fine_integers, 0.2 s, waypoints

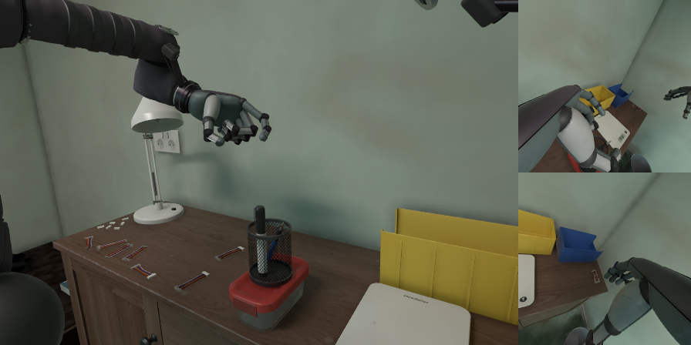R 565 18 1088, 0 0 -100, 100 0 0, 114, tips 15 -24 137, 21 109 141, 4 109 141, -13 110 136, -28 111 118. L 344 434 1125, 21 -79 -57, -97 -26 0, 41, tips 15 -2 134, 15 -82 135, 7 -35 80, -9 -32 70, -23 -32 62. Camera 280 -112 1198, 16 96 -24, 98 -18 -4
56466,1782,108764,22216,22211,-20,11420,1511,-2437,13742,2105,10921,14063,394,10946,14055,-1255,10998,13595,-2808,11107,11815,34392,43398,112494,18811,-14492,9864,4123,1473,-212,13447,1491,-8203,13549,692,-3469,7952,-883,-3246,6961,-2252,-3165,6221

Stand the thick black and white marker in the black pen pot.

done
